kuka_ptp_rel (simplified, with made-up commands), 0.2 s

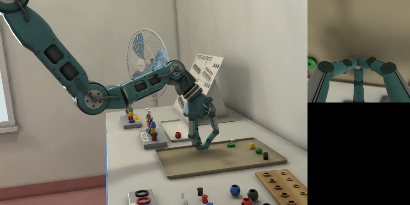R joints -7 26 80 -23 -72 -145, 580 22 810, 0 0 -100, -89 46 0, 6, tips 0 -12 151, 8 5 151, -11 6 152. Torso joints 661. Base. Camera 182 -1030 1163, 23 96 -18, 96 -25 -9

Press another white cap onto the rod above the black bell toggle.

PTP_REL {A1 -1.48, A2 0.10, A3 5.79, A4 0.49, A5 -5.68, A6 -2.27}
GRIP(13.9)
